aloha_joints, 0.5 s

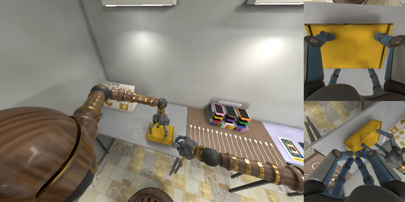R joints 49 75 -125 134 20 -47 79, 501 13 960, 37 55 -74, 73 32 61, 12, tips 0 -16 179, 16 0 179, 0 16 179, -16 0 179. L joints 45 79 -112 102 80 -73 26, 606 191 898, -11 -3 -99, -83 56 8, 160, tips 0 90 179, 89 0 179, 0 -90 179, -89 0 179. Torso joints 449. Base. Head 25 42. Camera 112 36 1700, 67 31 -67, 42 -91 0
[0.788, 1.373, -1.953, 1.783, 1.396, -1.276, 0.454, 0.82, 0.000, 0.090, 0.179, 0.089, 0.000, 0.179, 0.000, -0.090, 0.179, -0.089, 0.000, 0.179, 0.862, 1.308, -2.188, 2.339, 0.344, -0.822, 1.386, 0.06, 0.000, -0.016, 0.179, 0.016, 0.000, 0.179, 0.000, 0.016, 0.179, -0.016, 0.000, 0.179, 0.449, 0.000, 0.000, 0.000, 0.437, 0.734]

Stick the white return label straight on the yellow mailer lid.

[0.748, 1.442, -1.876, 1.716, 1.528, -1.370, 0.193, 0.76, 0.000, 0.077, 0.179, 0.076, 0.000, 0.179, 0.000, -0.091, 0.179, -0.075, 0.000, 0.179, 0.853, 1.311, -2.196, 2.352, 0.275, -0.806, 1.338, 0.32, 0.000, -0.043, 0.179, 0.043, 0.000, 0.179, 0.000, 0.043, 0.180, -0.044, 0.000, 0.179, 0.449, 0.000, 0.000, 0.000, 0.437, 0.734]
